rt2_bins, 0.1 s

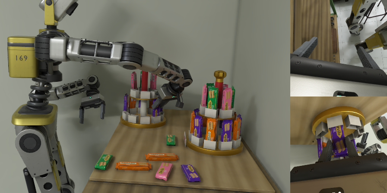R 508 -42 963, -35 61 -71, -86 -51 0, 35. L 212 113 858, -5 -62 -78, -82 47 -32, 110. Base. Camera 180 -1387 1292, 19 96 -20, 98 -19 4

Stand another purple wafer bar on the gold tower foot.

0 128 128 128 128 128 128 147 128 128 128 128 128 128 0 128 128 128
